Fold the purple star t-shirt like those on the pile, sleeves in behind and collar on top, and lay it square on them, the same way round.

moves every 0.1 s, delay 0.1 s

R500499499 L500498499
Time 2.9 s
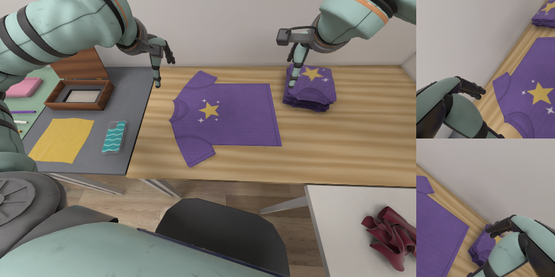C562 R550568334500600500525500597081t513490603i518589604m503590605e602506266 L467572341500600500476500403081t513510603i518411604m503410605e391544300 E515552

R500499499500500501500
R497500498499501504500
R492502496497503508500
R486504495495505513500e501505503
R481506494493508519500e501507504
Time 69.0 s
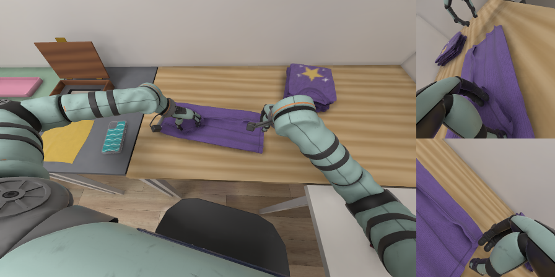C562 R542611321500600500516500599023t513522605i518557606m503557605e591602258 L476630333500600500404500473052t513493604i517429605m503428605e390566296 E515552

L501499493
L501499494
hold
hold
hold
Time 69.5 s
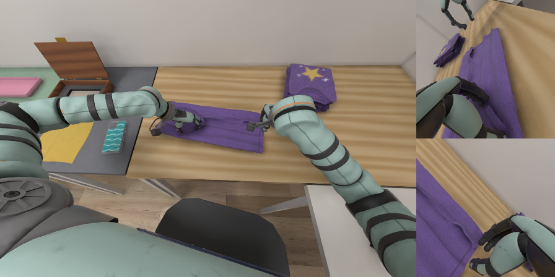C562 R542611321500600500516500599023t513522605i518557606m503557605e591602258 L476630330500600500404500473052t513493604i517429605m503428605e390566296 E515552

R501498498500498500500t500495500i499505500m500505500 L500496498
R501498498500495500500t500491500i499509500m500509500 L500494497
R501498498500493500500 L501492497
R501498497500491500500m500504500 L502490496
R501498496500489500500 L503489496500499500500
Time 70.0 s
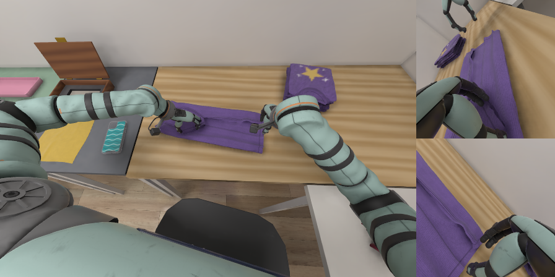C562 R542611321500600500508500600038t513514605i517565606m503565606e593601258 L476628329500600500404500473052t513493604i517429605m503428605e389565296 E515552

R501498496500488500500 L503488497t500496500i500503500m500503500
R500498496500487500500 L504487498500501500500t500494500i500506500m500505500
R501499496500486500500 L506486499500503500500
R501499496500486501500 L509486500500504500500t500496500i500502500m500501500
R502499496500486501500 L512485502500504500500t501485498i500509499m500504500
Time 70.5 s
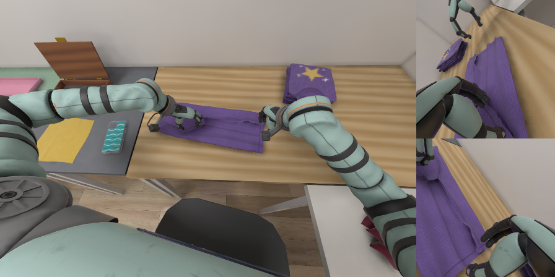C562 R542611319500600500483500599040t513513605i517566606m503566606e599599255 L479622329500600500403500475042t513488604i517434605m503433605e390562297 E515552

R502499496500486500500 L514484504500504500500t500497500i500503500m500501500
R501498496500487500500 L516484505500505500500t500503500i500499500m500501500
R501498496500487500500 L519485505500505500500
R502499495500486500500 L520486506501505500500
R501499495500486501500 L521487507501505500500
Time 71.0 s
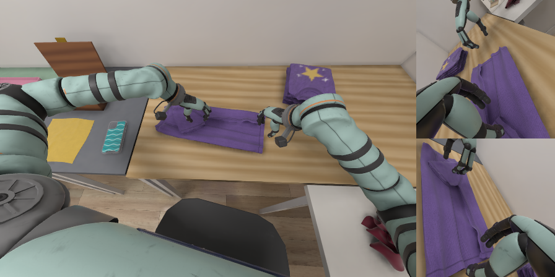C562 R543611318501600500458500591040t513513605i517566606m503566606e603597253 L487614332500600500401500484038t513486604i517435605m503434605e396561303 E515552

R501498496500486500500 L522489507500505499500
R501498496500486500500 L522491506500504499500
R501499496500487500500 L522493505500504500500
R501499496500487500500 L522496505500505500500
R500499496500486500500 L522498505501506500500
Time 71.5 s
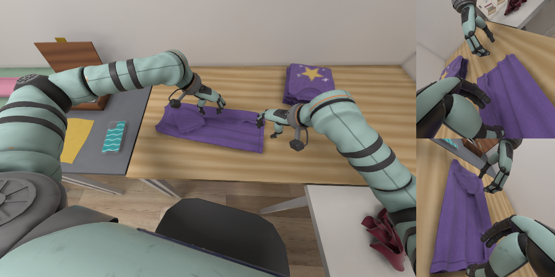C562 R543611316500600500435500576040t513513605i517566606m503566606e606595251 L499610336500600499400500493040t513487604i517435605m503434605e406562310 E515552

R500499495500486501500 L522498504501507500500
R500500495500487500500 L524498503500507500500
R500501496500487500500 L525498504501506500500
R500502496500486500500 L525499504501506499500
R500502496500486500500 L526498504500506499500
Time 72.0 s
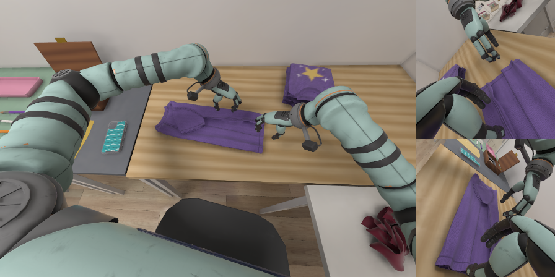C562 R543612314500600500417500556040t513513605i517566606m503566606e608594251 L512610339500600500400500506040t513487604i517435605m503434605e420564316 E515552

R500502495500486500500 L527498504500506500500
R500502495500487500500e497501502 L527498503501506500500
R500502496500488500500e496502503 L527498503501506499500
R500502496499489500500 L524498502501505499500
R499502497500490500500 L521498502501504500500
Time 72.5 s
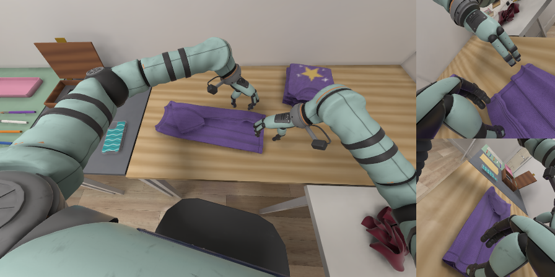C562 R543614312500600500406500534040t513513605i517566606m503566606e607594251 L527610341500600499402500518040t513487604i517435605m503434605e436566319 E515552

R499501498500492500500 L516499502501504500500
R499500498500494500500 L512498501
R499499498 L506498500500501500500
hold
hold
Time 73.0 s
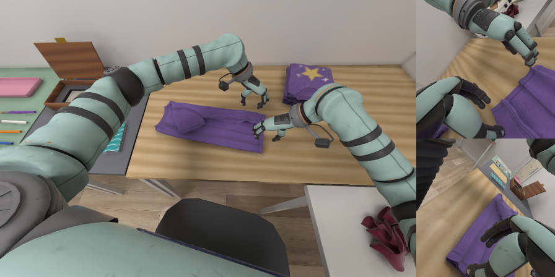C562 R543615311500600500403500523040t513513605i517566606m503566606e607593252 L534610342500600500403500523040t513487604i517435605m503434605e446566320 E515552

hold
hold
hold
L499499500
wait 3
R497500500 L501500499
R495501500 L505502500
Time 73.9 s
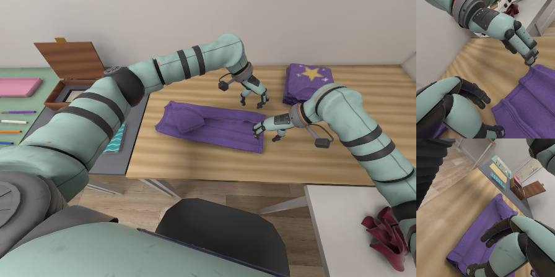C562 R543615311500600500403500523040t513513605i517566606m503566606e607593252 L534610343500600500403500523040t513487604i517435605m503434605e446566320 E515552

R494502500 L508505500
R493503500 L510507500
R493504500 L510508500501500499500
R493505500 L510508500
R494506500500499500500 L508509500
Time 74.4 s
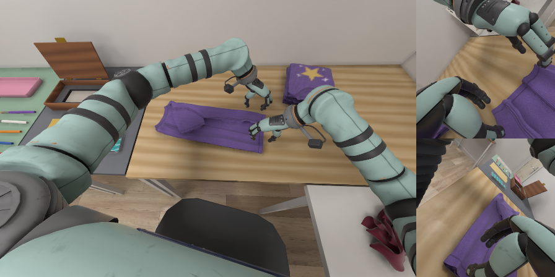C562 R540617312500600500403500523040t513513605i517566606m503566606e605595253 L539614343500600500403500523040t513487604i517435605m503434605e451568319 E515552

R495506500 L507509500
R495507500 L506509500
R496507499 L505510501
R497507499500500499500 L504510500
R497508499 L502510500
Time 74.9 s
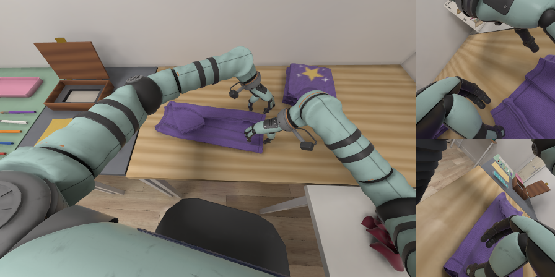C562 R538621312500600500403500523040t513513605i517566606m503566606e602597253 L543620344500600500403500523040t513487604i517435605m503434605e457571317 E515552

R497509500 L502510500
R498510500e493508496 L501511500
R499510499e493509496 L501512499
R499510499 L500511499
R499509499 L500509500
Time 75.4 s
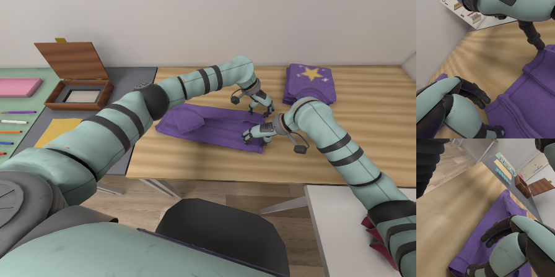C562 R537627312500600500403500523040t513513605i517566606m503566606e600601251 L545627345500600500403500523040t513487604i517435605m503434605e461574315 E515552

R499505499 L500506499
R499502499
L499499499
hold
hold
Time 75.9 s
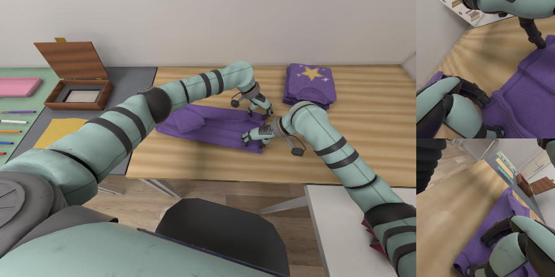C562 R537631312500600500403501523040t513513605i517566606m503566606e599602250 L545630345500600500403500523040t513487604i517435605m503434605e462576314 E515552

L499499499
R499500500
R499501500 L499500499
R500501499
R500502499 L499500499
R499502499
Ri501500500 L499500499
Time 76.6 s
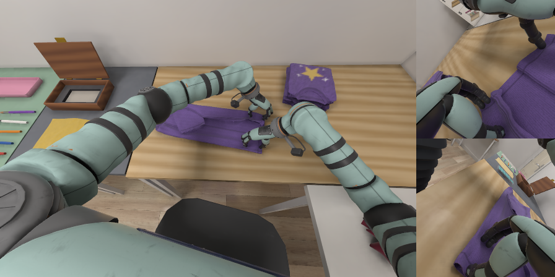C562 R537631312500600500403500523040t513513605i517566606m503565605e598602250 L545631345500600500403500523040t513487604i517435605m503434605e462576314 E515552

R500501499
L499500499
L499500499m500500501
Rt500503500i500497500m500498500 L499500499t500498500i500502500m500502500
R500500499t501511498i500492499m500496499 Lt500493500i500504500
Rt502523495i499485497m500493498 Lt501479496i500513498m500507499
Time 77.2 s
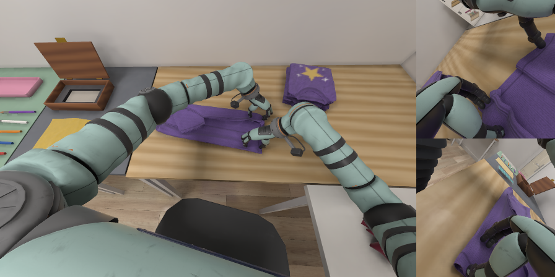C562 R537631312500600500403500523038t513514605i518565606m503565605e598602250 L545632345501600500403500523038t513486604i517435605m503435605e462576314 E515552

Rt502527492i499482495m500490498 L499501499t503467489i500521495m500511497
Rt501518495i499488497 Lt503470488i500520494m500512497
R499500499t500505499i500496500 L499499499t501485495i500512497
R499500499t500498502i500499501m500498501 L499499499t500497499i499506499m500503500
Rt500497502i500500501 L499500499t500500501i499504500m500501501
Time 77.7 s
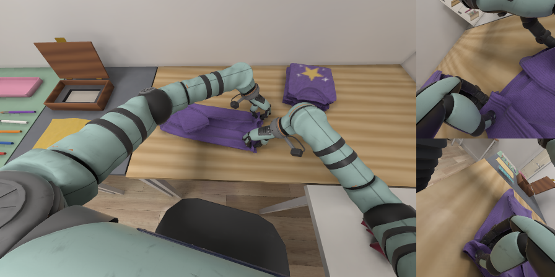C562 R537632312500600500403500523006t514534601i517551603m503554603e598603250 L545632345500600500403500523004t514464600i518449603m503446603e462576313 E515552

R500501500t499496502 Lt499502501i500503500
Rt499496502m500499501 Lt499503502i500501500m500501501
Ri501501501 L499501499t499503501m500500501
R500501499t499495502i501503501m500501501 Lt500504501i500499500m500499501
Rt499492501i501506501m500503500 Lt500508502i500495501m500497501
Rt499490502i500507501m500504501 Lt499510502i500493501m500496501
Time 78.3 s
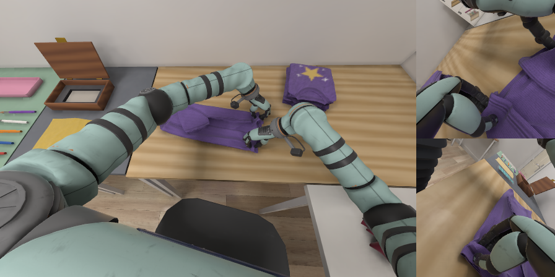C562 R537632313500600500403500523010t513530603i518551604m503554605e598603251 L545632345501600500403501523010t513470603i517449604m503446604e462577314 E515552

Rt500491501i500507501m500504501 Lt499509501m500495501
R500501500t500492501i500506501m500504501 Lt499509501i500494501
R500501500t500493501i500505501 Lt500507501i500495501m500496501
Rt500494501i500505501m500503501 Lt500506501
Rt500499501i500500501m500499501 Lt500500501i500499501m500501501
Rt501510498i500495499m500497499 Lt501493499i500502500m500501500
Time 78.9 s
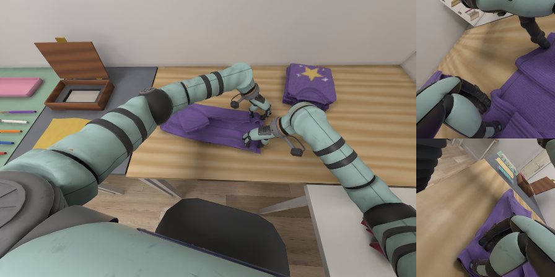C562 R537632313500600500403500523025t512521604i518558605m503558605e598602251 L545632345501600500403500523025t512480604i517442605m503442605e462577314 E515552

Rt502521494i500488496m500493498 L499501499t502479494i500512497m500506498
R500501500t503526490i499484494m500491497 Lt504467486i500520493m500511496
Rt502522491i499486495m501492498 Lt504471485i499520492m501511496
R500500499t503521489i499485494m501492497 Lt503477487i499517492m501509497
Rt503520490 Lt503478489i500515494
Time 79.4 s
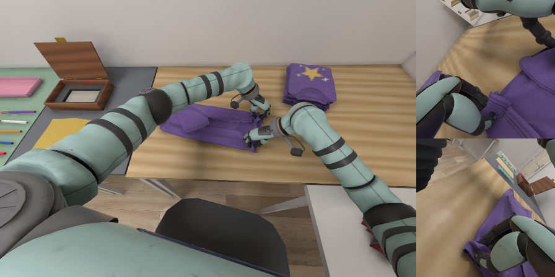C562 R537632312500600500403500523003t513535601i517550603m504551603e598602250 L545632345500600500403500523003t513465601i516451603m504449603e462577313 E515552

R500501499t502516493i500487496m500495499 Lt503481491i501513495m500506499
Rt502510496i501490497m500497500 Lt501485494i499511497m500504500
Rt501506498i502493498m500498500 L500502499t500490497i498508498
R500502500t501504499i501495499m500499500 Lt499494499i498505499m500503500
Rt500501500i501497499 Lt499496499i499503499m499502500
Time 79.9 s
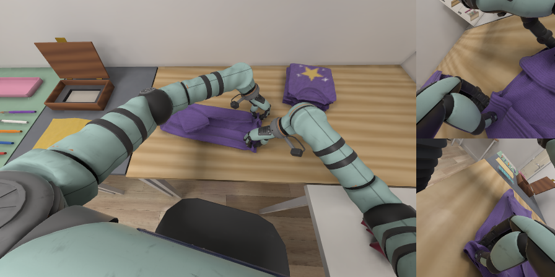C562 R537632313500600500403500523003t514535602i517550604m504550604e598603251 L545632345501600500403500523003t514466603i518451604m504450604e462577314 E515552

Rt500502500 L499501500t499497499m499501500
R500501499t500506498i500494498m500498500 Lt499499500i500502500
Rt501512496i499491497m500497499 Lt499504502i500497501m500501501
Rt503522489i499484493m500493497 Lt500491497i500505498m500503499
Rt504528483i499479489m500490495 L499502499t502477489i499514494m501508497
Rt504528482i499478489 Lt504470483i499519491m501510495
Rt504528483 Lt504470483i499520491m501511495
Rt504528483m500490495 Lt504469482i499520490
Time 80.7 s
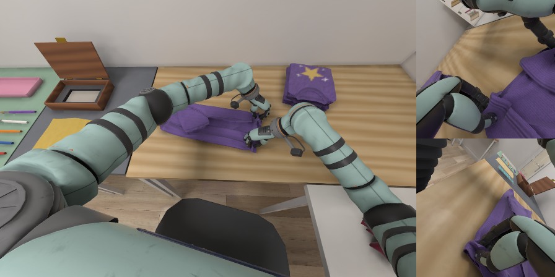C562 R537632313500600500403500523001t514536602i518549604m504549604e598603251 L545632345501600500403500523002t513466603i517452604m504451604e462577314 E515552

Rm500489495 L499501500t505468481i500521490m500511495
Rt504529483i498477489 Li499521489m500512494
Lt504466480
Rt504529482m502489495 Lt504466479
Rt504530482i498476488 Lt504466479i498521489
hold
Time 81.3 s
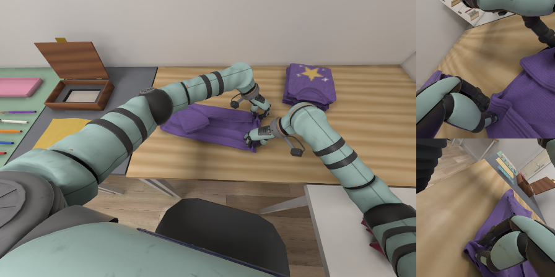C562 R537632313500600500403500523001t514535602i518549605m503549604e598602251 L545632345500600500403500522002t514467604i518453604m505453604e463576314 E515552

hold
Rm500488495
R500500500 L499500498
R501497499 L500497498
R501493499t504531481m500488494 L500493499
R501488499 L500488499
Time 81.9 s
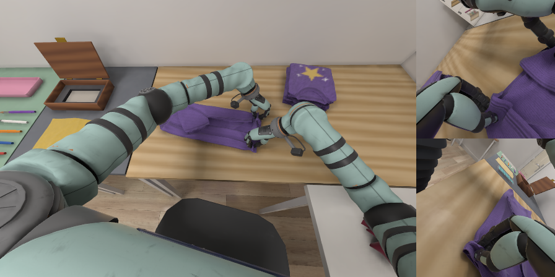C562 R537631312500600500403500523001t514535603i518548605m504548605e599602250 L545631345500600500403500523001t514467604i518453604m505452604e462576314 E515552

R501485498 L501484498m499512495
R501482498 L501481498500501500500
R500481499i498476487 L500480498t504466479m499512494
R500481499500500501500 L499480499i498522489m500512494
R500479499 L499479500
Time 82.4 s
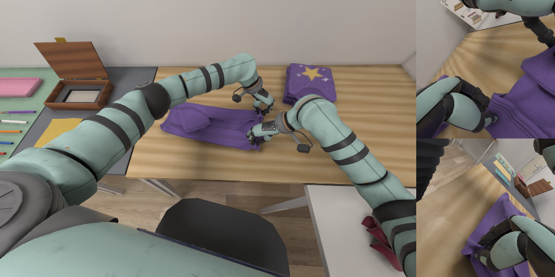C562 R537623312500600500403500523001t514535603i518548605m504548605e602598253 L545623345500600500403500523001t514467604i518453604m503453605e461573315 E515552

R498479499 L499478499499500499500t504465479
R498479500 L498479499i499522488
R497479500e500491509 L497479499500500499500
R496479500 L496479500500500498500
R496480500 L496479499
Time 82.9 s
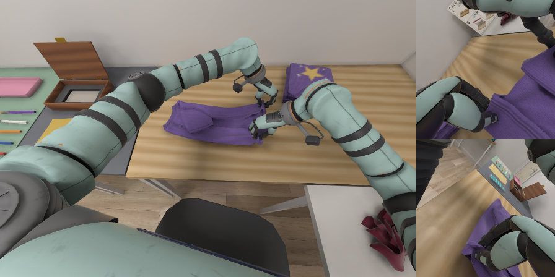C562 R537613312500600500403500523001t514535603i518548605m504548605e604592257 L545613345501600500403501523001t514467604i517453605m504453605e459568317 E515552

R496481500 L495481500499500498500
R495481500500500499500 L494482500499500498500
R492482500 L492482501499500497500
R490482502 L489481502499500497500
R487482502499500499500 L486482502499500497500
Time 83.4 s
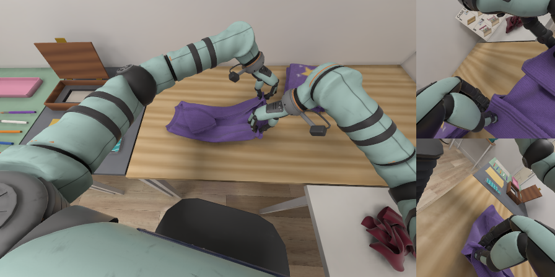C562 R534603313501600500403501523001t514535603i518548605m504548605e605586262 L542603345506600499403506523001t514467604i517453605m504453605e454564319 E515552

R485483503 L485483502499500496500
R484485503500500499500 L484485503499500496500
R484486503e488493515 L483487503499500497500
R484488503500500499500e487494514 L483489503499500497500
R484491503500500498500e487493514 L484491503499500496500i499523488
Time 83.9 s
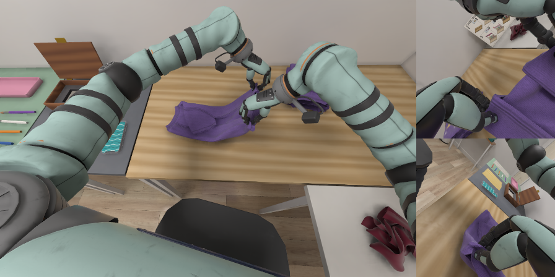C562 R527594315503600499403503523001t514535603i518548605m504548605e601579271 L535594347512599497403512523001t514467604i517453605m504453605e445563320 E515552

R483492503e487493513 L483491503499500496500
R482492503500501499500e486493513 L482493503498500496500m500512494
R482492503500500498500e485493512 L482493503499500496500
R482494503500500498500 L482495503499500497500
R483495503 L483495503499501497500t505464478m503512494
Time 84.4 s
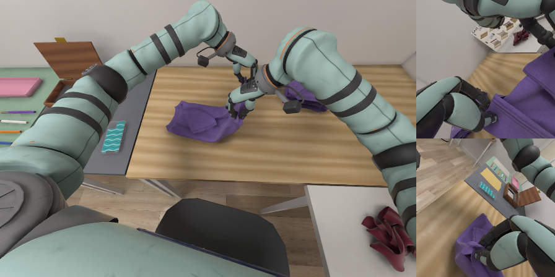C562 R518590317506600498403506523001t514535603i518548605m504548605e593575278 L526591349520598496405520522001t514467604i518453605m501454604e436564319 E515552

R485496502500500499500 L484497503499501497500
R488497501 L487497502499500497500
R490498501 L490498501i498524487e492499499
R493498500 L494498500500500499500
L497498500
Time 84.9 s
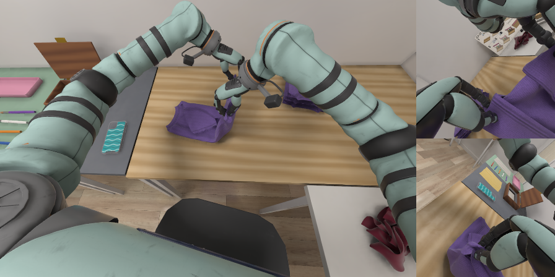C562 R510589318508600498403508523001t514535603i518548605m504548605e587572282 L518589351525597494406526522001t514467604i518452605m500454605e429565318 E515552

hold
R501499499500500499500
hold
hold
hold
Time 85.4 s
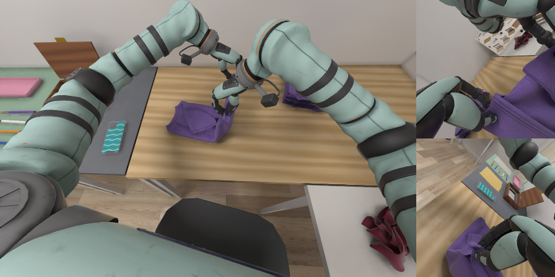C562 R509589319509600498403509523001t514535603i518548605m504548605e586572283 L517589352525597494406526523001t514467604i518453605m501454605e428565318 E515552

L501499498
R501498498
L501498498
L501498498
hold
hold
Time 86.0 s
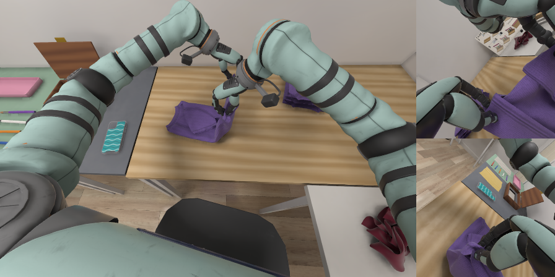C562 R509589318509600498403509523001t514535603i518548605m504548605e586572283 L517589351525597494406526523001t514467604i518453605m501454605e428565318 E515552

R498499500 L497498499
R495499500 L494498500500500499500
R491499501500500499500 L491499501
R488499502 L489500502499500498500
R486500502500500499500 L487500502
R485500502500500499500 L485500502500500498500
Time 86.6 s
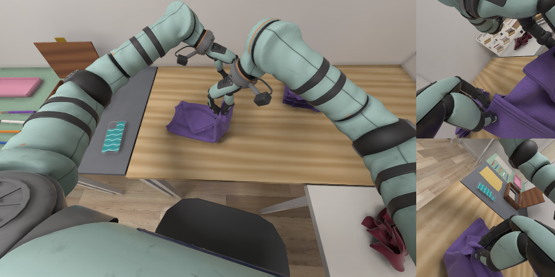C562 R506589320510599498403510523001t514535603i518548605m504548605e583571284 L514589352527596493407528522001t514467604i518453605m501454605e426566317 E515552

R485501502500500499500 L484501503500500498500
R484502502500500498500 L484502503499499498500
R484502503e482501504 L484502503499499497500
R484502503500500499500e482502503 L484503503
R484502502500500499500 L484503502500500498500
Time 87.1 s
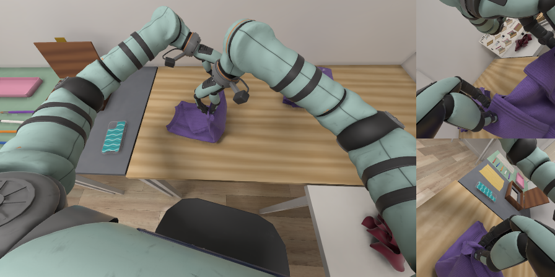C562 R497591322513599497403513522001t514535603i518548605m504548605e574570287 L505591354531595493408532521000t514466604i518452605m501454605e420568314 E515552

R485503502500500498500 L485503502499500497500
R486504502 L486503502499500497500
R486504502501501499500 L485504503500500498500
R486504502501500499500 L486505503500500498500
R486506502500500499500 L486506502499500498500
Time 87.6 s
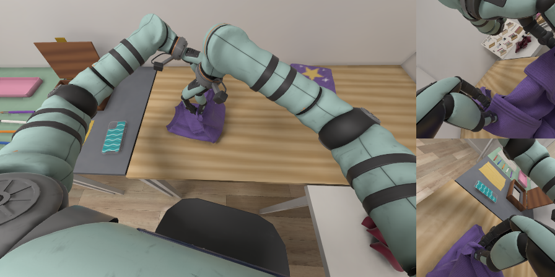C562 R488594324516599496404516523001t514535603i518548605m504548605e565569289 L496594356536593492409537521000t514466604i518452605m501454605e415571312 E515552

R486508502500500498500 L486508502499500498500
R486509502 L486509502500500498500
R487509502500500499500 L487509502500500498500
R488509502500500499500 L487511502499500498500
R488510502500500499500 L488511501499500498500
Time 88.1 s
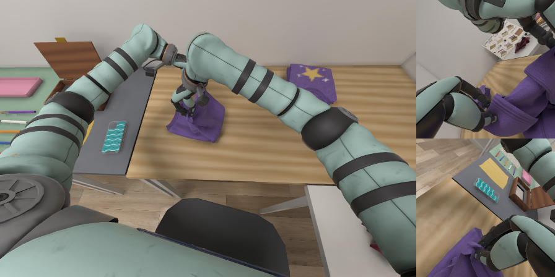C562 R480599326519598495404519522001t514535603i518548605m504548605e557569289 L488599358540591491411541521000t514466604i518452605m501454605e412574309 E515552

R488511501500500498500 L488511501500500498500
R488511501 L489511502500500498500
R489511501501500499500 L489512502500500498500
R490511501500500499500e488495500 L490511501500500498500e505511497
R491511501500500499500e489490502 L491511501499500498500e507512497
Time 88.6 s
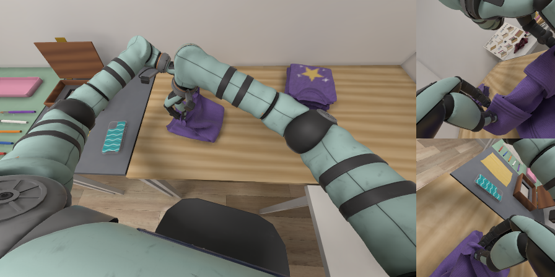C562 R474606327522598495405522522001t514535603i518548605m504548605e548570288 L482606360544589490413545520000t514466604i518452605m501454605e411578307 E515552

R491511502e489490501 L491512501499500498500e508511498
R491512502500500499500e487492500 L491512501500500498500e508511498
R492512501500500498500e485493499 L491513501500500498500e508509499
R492512500e485494498 L492513501500500498500e509508500
R493512500500500499500e485495497 L492512501500500498500e511508500
